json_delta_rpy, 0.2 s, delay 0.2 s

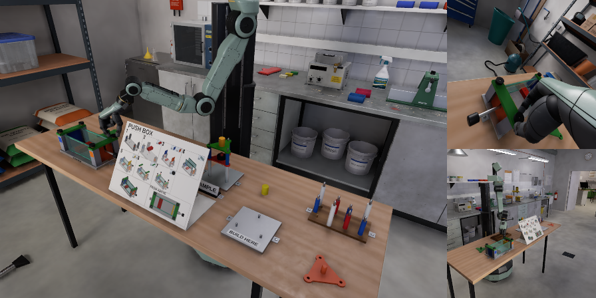R 195 -620 128, 0 0 -100, -16 -99 0, 10, tips 16 36 148, 21 76 150, 8 54 76, -14 52 68. Base. Camera 1447 -275 734, -86 13 -49, 14 99 2

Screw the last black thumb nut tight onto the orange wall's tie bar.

{"arm": {"position": {"x": -1.2, "y": 0.5, "z": 0.1}, "grip": 0.20, "thumb": {"thumb_x": 1.4, "thumb_y": -4.6, "thumb_z": 0.1}, "index": {"index_x": -0.1, "index_y": 4.4, "index_z": 0.1}, "middle": {"middle_x": 0.0, "middle_y": -3.0, "middle_z": 5.4}, "ring": {"ring_x": 0.0, "ring_y": -1.0, "ring_z": 4.0}}}
